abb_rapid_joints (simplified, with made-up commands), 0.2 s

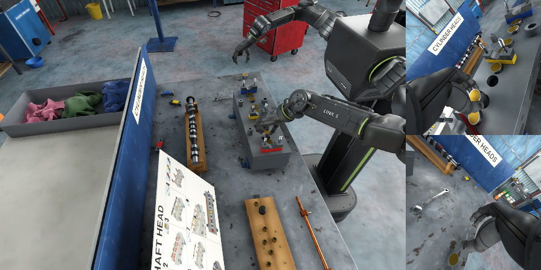R joints 121 99 -124 126 65 -58 34, 427 -388 136, 0 0 -100, 100 1 0, 43, tips 13 11 105, 20 67 105, 5 67 106, -9 34 55, -18 33 50. L joints 116 63 -122 133 63 -48 51, 444 164 152, 1 0 -100, -87 49 -1, 23, tips 13 -20 105, 20 -55 105, 5 -56 105, -9 -36 47, -18 -35 43. Torso joints 701. Base. Camera 672 728 773, 1 -68 -73, -99 8 -9
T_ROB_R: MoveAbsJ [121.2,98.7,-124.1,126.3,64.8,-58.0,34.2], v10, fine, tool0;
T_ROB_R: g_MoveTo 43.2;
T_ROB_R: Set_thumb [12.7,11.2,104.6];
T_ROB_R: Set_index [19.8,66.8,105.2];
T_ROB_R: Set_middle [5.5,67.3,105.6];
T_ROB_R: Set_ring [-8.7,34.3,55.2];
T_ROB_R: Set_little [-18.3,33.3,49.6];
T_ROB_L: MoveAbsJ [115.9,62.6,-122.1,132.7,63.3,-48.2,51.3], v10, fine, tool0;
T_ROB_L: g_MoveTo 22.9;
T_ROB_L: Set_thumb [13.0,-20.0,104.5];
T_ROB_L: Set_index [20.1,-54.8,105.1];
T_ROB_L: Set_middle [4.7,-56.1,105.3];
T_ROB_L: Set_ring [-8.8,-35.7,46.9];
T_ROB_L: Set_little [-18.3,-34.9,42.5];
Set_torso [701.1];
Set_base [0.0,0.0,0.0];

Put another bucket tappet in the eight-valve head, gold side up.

T_ROB_R: MoveAbsJ [111.9,104.4,-126.2,124.1,58.9,-47.4,30.3], v300, fine, tool0;
T_ROB_R: Set_index [19.8,66.9,105.2];
T_ROB_R: Set_ring [-8.8,34.3,54.8];
T_ROB_R: Set_little [-18.0,33.3,49.7];
T_ROB_L: MoveAbsJ [115.9,62.5,-122.1,132.6,63.3,-48.2,51.2], v10, fine, tool0;
T_ROB_L: g_MoveTo 8.2;
T_ROB_L: Set_thumb [14.8,-40.4,98.5];
T_ROB_L: Set_index [18.7,-45.7,102.1];
T_ROB_L: Set_middle [4.6,-46.1,101.4];
T_ROB_L: Set_ring [-9.0,-35.9,46.8];
T_ROB_L: Set_little [-17.9,-34.9,42.4];
